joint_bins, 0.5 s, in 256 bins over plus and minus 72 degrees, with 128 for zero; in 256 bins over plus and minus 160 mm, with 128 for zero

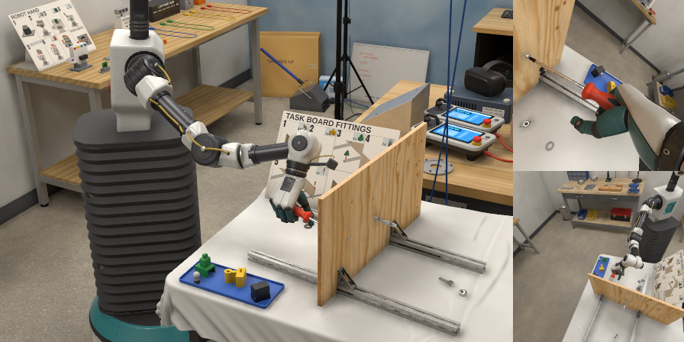R joints 47 41 56 0 -111 102, 428 -650 868, 11 8 -99, -68 -72 -13, 0, tips 53 18 120, 18 28 94, 6 35 69, -11 35 63, -24 37 53. Torso joints 275. Base. Camera 180 -2319 1853, 8 90 -44, 99 -11 -3

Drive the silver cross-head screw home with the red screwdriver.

126 137 133 163 126 142 1 128 128 128 128 128 128 128 128 128 130 128 128 131 129 131 128 128 128 128
